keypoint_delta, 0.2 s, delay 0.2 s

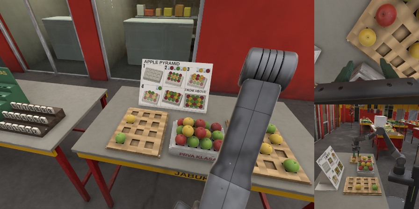R 450 528 606, -16 99 1, 55 10 -83, 67. Base. Camera 626, 0 59 81, 100 0 0

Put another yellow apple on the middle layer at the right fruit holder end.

R553526523494497501493500500 B500500500
